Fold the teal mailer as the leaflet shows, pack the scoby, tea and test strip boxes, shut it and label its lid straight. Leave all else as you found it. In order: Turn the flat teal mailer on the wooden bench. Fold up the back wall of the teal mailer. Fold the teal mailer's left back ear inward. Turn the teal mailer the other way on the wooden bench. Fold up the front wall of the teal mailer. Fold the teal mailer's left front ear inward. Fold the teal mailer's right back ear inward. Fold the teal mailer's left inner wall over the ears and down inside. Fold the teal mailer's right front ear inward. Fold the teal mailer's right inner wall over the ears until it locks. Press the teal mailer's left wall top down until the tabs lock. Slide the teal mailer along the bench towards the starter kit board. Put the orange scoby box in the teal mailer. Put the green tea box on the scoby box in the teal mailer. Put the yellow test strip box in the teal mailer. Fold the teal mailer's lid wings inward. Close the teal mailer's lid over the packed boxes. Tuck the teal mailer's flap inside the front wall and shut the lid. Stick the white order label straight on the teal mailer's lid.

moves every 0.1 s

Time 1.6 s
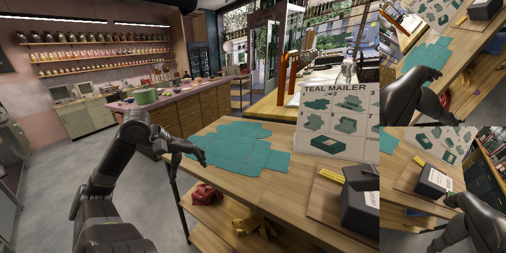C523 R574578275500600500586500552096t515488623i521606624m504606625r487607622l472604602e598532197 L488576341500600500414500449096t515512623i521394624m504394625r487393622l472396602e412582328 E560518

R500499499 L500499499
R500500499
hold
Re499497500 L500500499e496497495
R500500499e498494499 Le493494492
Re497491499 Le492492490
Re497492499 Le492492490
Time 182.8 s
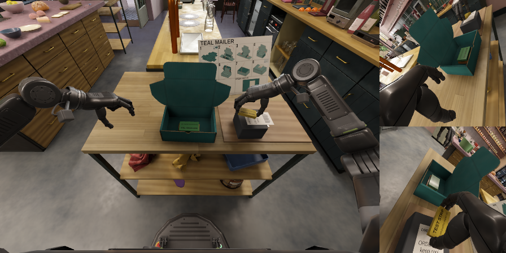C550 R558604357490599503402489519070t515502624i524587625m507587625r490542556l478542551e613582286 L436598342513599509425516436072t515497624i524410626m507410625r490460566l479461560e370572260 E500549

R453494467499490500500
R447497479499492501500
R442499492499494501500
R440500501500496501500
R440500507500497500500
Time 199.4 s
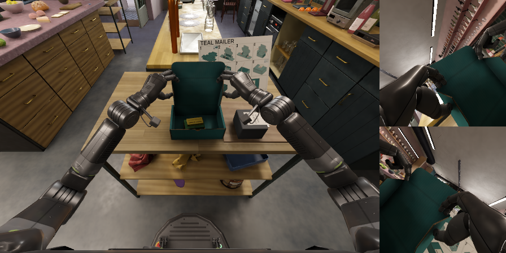C550 R533585374458561567461421547039t515520624i524574625m506574625r490540566l479539560e610600273 L483585372546555570467583455042t515482625i524424626m506424626r491460566l479461559e408613274 E500549

hold
hold
Lt502499500
R500498499501501501500t501499501i500502500m500502500 L500499499500499498500t502500500i500499500
R501498498502504506500 L499499498502496493500
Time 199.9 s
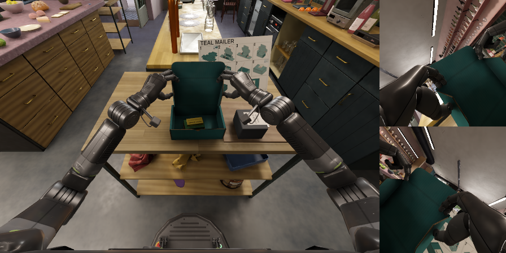C550 R533585374458560568463420547042t515518625i524575625m506575625r490540566l479539560e610601273 L483585372546555570469584455043t516482624i524424626m506424626r491460566l479461559e409613274 E500549

R503498496504507512500t501499500i500502500 L498499496503494488500
R504499495505509516500 L497499495504492484500
R505499495506510517500t501500500 L496499495504491483500t502499501
R505499495505511517500t501500500 L496500496503491483500
R505499496504510515500 L496500498502491484500
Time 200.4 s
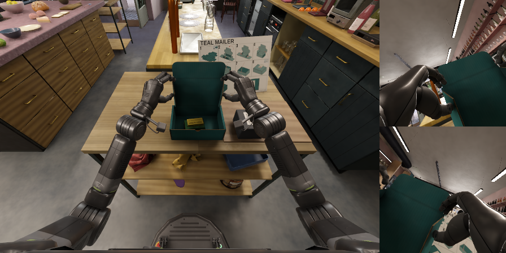C550 R535584373456542579493410544045t515517625i524576625m506576625r490540566l479539560e593619263 L482584371548538579497591458044t515483625i524424626m506424626r491460566l479461559e425625263 E500549

R503499497502507510500 L497501499501494489500e526510486
L499500499500497495500e502501496
Le484496503
R499500500t502501500 Lt501500500e482495505
Le481494506
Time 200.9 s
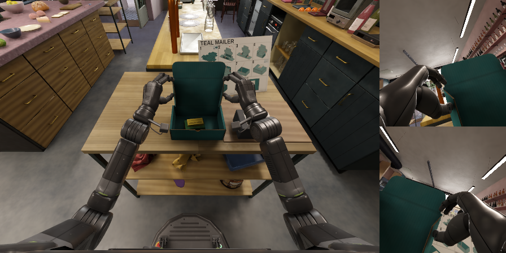C550 R536584372457539581500410543044t515517624i524576625m506576625r490540566l479539560e585624260 L481584371547535581505591458043t515482625i524423626m506424626r491460566l479461559e427627261 E500549

L500499500e481493506
Le480492506
Lt501500499e480491507
Le479489508
Le478488508
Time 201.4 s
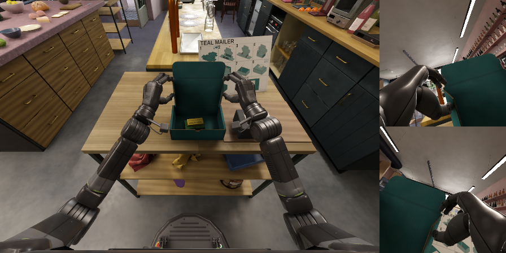C550 R536584372457539581500410543044t515518624i524576625m506576625r490540566l479539560e585624260 L481584371547535581505591458044t515482624i524423626m506424626r491460566l479461559e418622265 E500549

R500499500499503503500t501499500i500501500m500501500 L499499500499498496500t501501500m500499500e490494505
R502500500497508508500 L498500500497494491500
R503500500494512512500 L497500500495490487500
R503500500493513513500t501499500 L496501500494489485500t502501501e536516488
R504500501493513514500t501499500e434507494 L496501500494489485500e533512490
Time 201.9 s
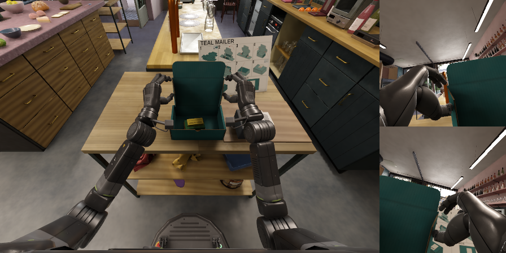C550 R537584373463539584520415549045t515517624i524577625m506577625r490540566l479539560e565630257 L480585372543532584526585454045t515483624i524423626m506423626r491460566l479461559e423625263 E500549

R504501501493514514500e440502496 L496501500494489485500e528509493
R504501501491512513500t501496500i500503500m500503500e452498500 L497501501492492486500t501504500i500497500m500497500e517504500
R503501502489508511500t501495500e470496506 L497501503488496488500t501505500
R503501504486502509500e494495515 L498501505485501491500
R503501506484497508500t502496500e516494523 L499502506483505493500t502504500
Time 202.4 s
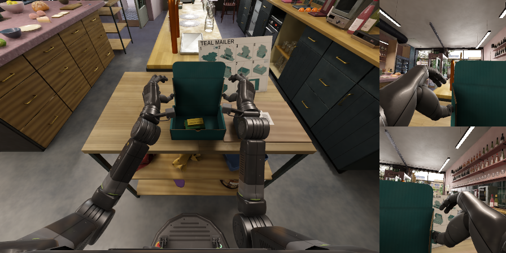C550 R539585374465548580542431559051t515513624i524580625m506580625r490540566l479539560e547629259 L478586373543539581545568443050t515486624i524421626m506420626r491460566l479461559e429625265 E500549

R503501507483494508500e530493527 L500502507483506494500
R502502508483493507500e535490528 L500503507483506494500
R502503507483493507500e535488528 L500503506483506494500t501502500
R502503506482493507500t501499500e535485528 L499503506482506494500
R502503506482493507500e534483527 L499503506482506494500
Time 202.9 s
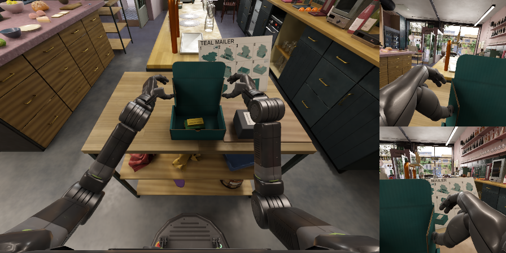C550 R539588377450564559541457581053t516512624i524580625m506580625r490540566l479539560e563624272 L478588375556555562544543421052t516488624i524421626m506420626r491460566l479461559e420618275 E500549

R501503506483493507500t501500500e532481525 L499503505483506494500
R501503504486495505500t500501500e525484518 L499503503487505495500t500501500
L500501501493503497500t501500500
R500499499498499501500 Lt500499500
hold
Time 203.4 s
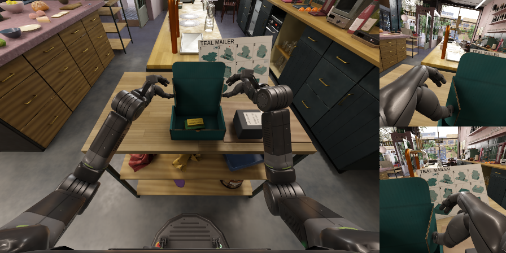C550 R539589378443569545537473589052t515513624i524580625m506580625r490540566l479539560e572618279 L478590376562560550541528413051t515487624i524421625m506420626r491460566l479461559e417613280 E500549

hold
Rt501501500
Rt501501501
R500500500498497501500t501499501i500502500m500501500 L501500500498503500500t501502500i500498500m500499500
R499501500495491502500 L502501501495510500500
R499502500493486503500i500501500m500501500 L502502502492515499500t501503501m500499500
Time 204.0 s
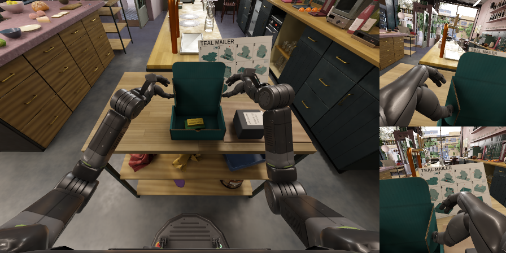C550 R539590378440570540533476591053t515513625i524581625m506581625r490540566l479539560e574617281 L478590377565562544537526411052t515487624i524419626m506419626r491460566l479461559e415611281 E500549

R498502500492484504500 L502502502491517499500
R499502501491483504500t500498499 L503501501491517499500t501502500
R498502501491483504500 L503501501491517499500
R499502501491483504500 L503501502491517499500
R498502501492484504500 L503502503490517499500
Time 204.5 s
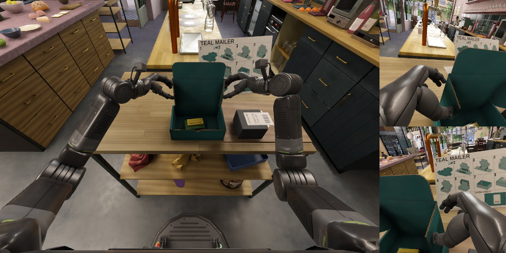C550 R538592377428569510507492599055t515511624i524581625m506581625r490540566l479539560e580610287 L480592377574565514509510401055t515489624i524419625m506419626r491460566l479461559e408601287 E500549

R498502502492484504500 L503502504490517499500
R498503503491484504500t501500500 L504502504491517498500t501500500
R498503503491484503500 L505502504491517499500
R497503503491484503500 L505502504491517499500
R495502502492483501500t500503500i500499500m500499500l500500499 L506501503491517500500t500497500i500501500m500501500
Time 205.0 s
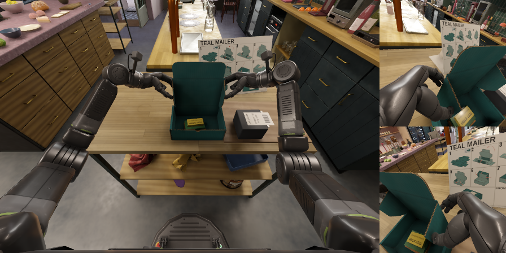C550 R537593378426564480479507598055t515511624i524581625m506581625r490540566l479539560e580600296 L482594378575563481480494402055t515489624i524419625m506419626r491460566l479461559e412593296 E500549

R494500501492483499500t500508500i500496500m500497499r500500499l500500498 L507500502492517501500t500492500i500503500m500504499r500500498l500500499
R492499501493483498500t500513499i500494500m500494499r500500497l501500497 L508499502493517503500t501487499i499506500m500506499r500500497l500500497
R491499501493483497500t500500501i500501500m500501500r500500501l501500501 L509500502493518503500t500499500i500499500m500499500r499500500l500500501
R490499502493483497500t500496501 L510500501492518504500t501502500i500498500
R490499502493483497500t501494500 L511500501492518504500t501503500r500500502l500500502
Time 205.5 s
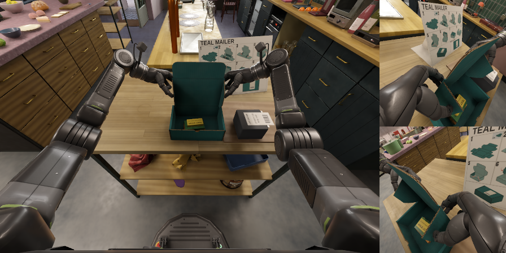C550 R534594378438561451452520585050t514515625i524580625m506580625r490540566l479539559e576584307 L485594378562561451452480414051t514487624i523420625m506421625r490460565l479461559e424580308 E500549

R492499500495488498500t502505499i500498500m500498500 L509499500495512503500t501494500i500503500m500503500
R495500497498496499500t502510499i500495500m500495500r500500498l500500498 L506499497498504501500t502490499i500505499m500505499r500499498l501500498
R497500496501503500500r500500497 L503500496501497499500l501499498
R497500496502506501500i500496500l500500498 L503500496502494499500t501490499r500500498
R497500498502506501500i500496500 L502500498502494499500m500502500r500500498l500500499
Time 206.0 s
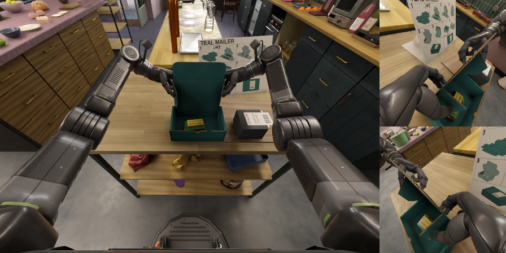C550 R531594377442560445447523581044t515518624i524578625m506576625r490540564l479539558e573580309 L487594378558560445447476419045t515484624i523423624m506425624r490459564l479460558e429576310 E500549

R497501499502506502500t500506500i500495500m500498500r500501499l500501499 L503501499502494498500i501502500l500500499
R498501499502506502500 L503501500502494498500
R498501499502506502500t499507499i500496500m500498500 L503501500502494498500t499494499i501503500m500502500
R498501499502506501500t499508499i500497500m500497500 L502500500503494499500t499493499
R498501500502505501500t498508499i500497500 L502501500503494499500t499492499i500503500m500502500l500500499
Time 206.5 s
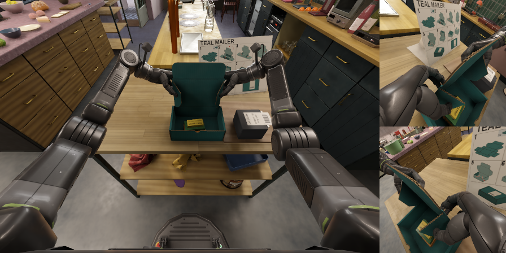C550 R530594378435560453455519587038t515521624i523574625m506573625r490541563l479540557e574587306 L489595378564560452454481413038t515480624i524426624m506427624r490460563l479460557e426582308 E500549

R498501500502505502500i500497500 L501501500502494498500t499491499i500503500m500503500r500499499
R498501500502505502500t498507499i501496500m500498500 L501502500502494498500t499491499i500504500m500503499
R498501500502506502500m500497499 L501502500502494498500t499491499i500505500m500504499r500500499e491509494
R498501500502506502500t498508498i500496499m500497499r500500499l500500499 L502501500502494498500t498490498i500506499m500504499r500500499l500500499
R498501500502506502500t498510498i500496499m500497499 L501501500502494498500t498490498i500506500m500504500
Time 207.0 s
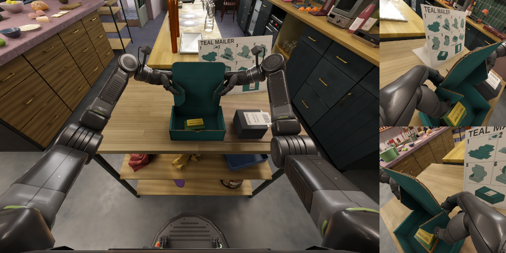C550 R529595379430560461462515591030t515525624i524570625m506569624r490541563l479540557e575592303 L489595379570560461462485409025t516472623i524431624m506432623r490459561l478460556e422586305 E500549

R498501500502505501500t498510498i500496499m500497499 L501501500503494499500t498490498i499506500m500505500r500500499l501499499
R498501501503505501500t498509498i500496499r500500499 L501501500503494499500t498490498i499506499m500505499r500499499
R498500501503505501500t498509498i500495500m500497500l500500499 L501501500502494499500t498489497i499508498m500506498r500499498l500499499
R499500500502505502500t498509498i500495500m500496500r500500498 L501501500502495498500t497490497i500508498m500506498l500500499
Rt498509497i500494499m500496499 Lt497491497i500508498m500506498
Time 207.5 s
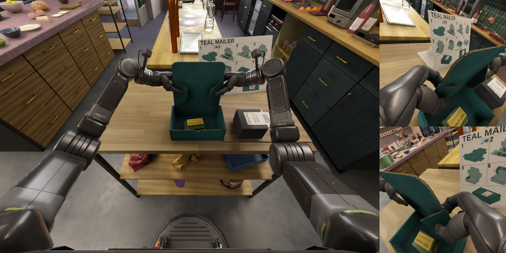C550 R528595380425559470470510595019t515531623i524566625m506565624r490541561l478540555e575597300 L490595380575559470471489405008t516462621i523438624m506439622r490458560l478459554e420589302 E500549

Rt498511497i499493498m500495499l501500499 Lt497492498i499507498m499506499
Rt498512497i499493498m500494499r499501499 Lt498491498i499507499m499506499r500500499l500500499
Ri499493498m500494498 Lt498489496i499508498m500507498
Rt497511497i499492498m500494498l500501499 Lt498486495i499509497m500508497r500499498l500499499
Rt497510497i499492498m500493498r500500499 Lt498485494i499510497m500509496
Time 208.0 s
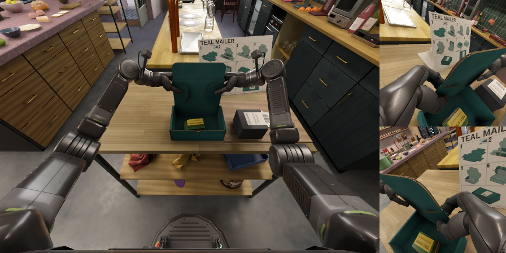C550 R528595380425559471471510595006t515539622i523561624m506560623r490542559l479540554e575598300 L491595380575559471471490405005t515461622i523441624m506442623r490458558l478459553e420590301 E500549

Rt497510496i499492498m500493498 Lt498484494m499510496
Rt497511496i499491498m499492498r500501499l500500499 Lt498482493i499511497m499510496l500500499
Rt497513495m499492497r500501499 Lt499480492i498511496m499511495
R500499498501500500500t498515494i499490497m499491496 L498501498t499478491i498512496m500512495r499500499
R498502493506499499500t498517493i499489496m500490495r500500499l501500499 L497503493506501501500t499477490i498512495m500513494
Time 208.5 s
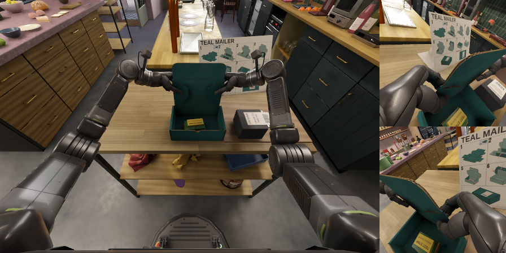C550 R528595380425559472471509595004t515539622i523558624m506558623r490542558l478541553e575598300 L490595380576559472471491405004t515462623i524442625m506443624r490457557l478459552e420590301 E500549

R496503487512498499500t498519492 L495504487512502501500
R494504484517498499500t498520491m500489495r500501499 L493505484517502501500
R492505483518499500500t498522491i498489496r500501499l500501499 L491506484518501500500
R492506484518500500500 L491507485518500500500
R493507485518500500500 L492508485518500500500
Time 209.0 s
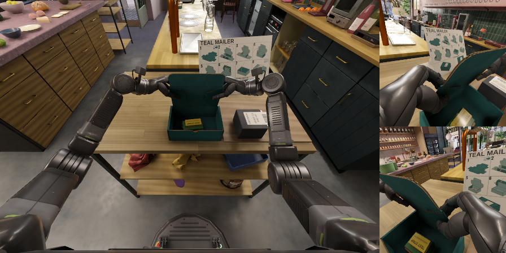C550 R526597374425565489471482594003t515540623i523558624m507558624r490543557l478542551e575608291 L488597374575565489470518406004t516462623i524442625m507443624r490457557l478459552e413599293 E500549

R493509486519499499500t498522490m499488494r500500499 L493509486518501501500
R494510486519499499500 L494510486518501501500
R495510486518499500500 L495511487518500500500t497476490m498514493r500499499l500499499
R496510487518499500500 L495512487518500500500
R497511487518499500500 L496512487519500500500
